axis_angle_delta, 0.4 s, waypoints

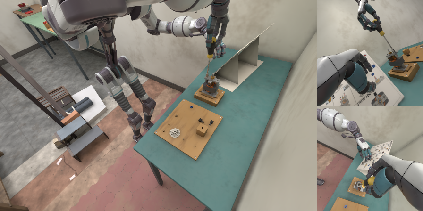R 537 186 1149, -4 -26 -97, 11 96 -26, 26, tips 22 35 153, 34 79 154, 8 82 154. L 498 394 958, 53 -31 -79, -67 41 -61, 40, tips 21 -28 153, 30 -88 154, 6 -89 154. Base. Camera 802 -479 1524, -48 45 -76, 78 62 -12

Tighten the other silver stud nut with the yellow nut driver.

right position: -0.1 -0.1 0.0; rotation: -0.01 0.00 -1.00 41.0; gripper: 1.1; thumb: 0.1 1.7 -0.5; index: -0.1 -0.8 -0.2; middle: 0.0 -1.0 -0.3
left position: 0.0 0.1 0.0; thumb: 0.0 0.0 0.0; middle: 0.0 0.0 0.0
base: 0.0 0.0 0.0
